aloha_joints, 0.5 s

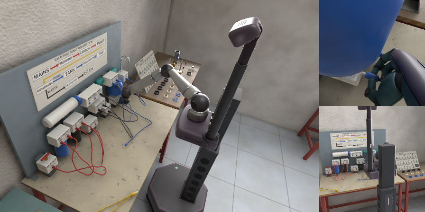R joints 34 84 44 68 77 -49 -29, 702 -163 49, 43 22 -88, -4 -97 -26, 0, tips 18 38 104, 18 59 107, 7 45 62, -10 43 56, -22 42 51. Torso joints 779. Base. Camera 44 1063 1161, 19 -76 -62, -93 -35 14
[0.601, 1.463, 0.774, 1.190, 1.344, -0.864, -0.501, 0.00, 0.018, 0.038, 0.104, 0.018, 0.059, 0.107, 0.007, 0.045, 0.062, -0.010, 0.043, 0.056, -0.022, 0.042, 0.051, 0.779, 0.000, 0.000, 0.000]

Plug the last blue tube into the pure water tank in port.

[0.566, 1.488, 0.790, 1.104, 1.382, -0.876, -0.563, 0.00, 0.024, 0.066, 0.082, 0.026, 0.028, 0.081, 0.007, 0.045, 0.063, -0.010, 0.043, 0.055, -0.022, 0.042, 0.051, 0.779, 0.000, 0.000, -0.001]
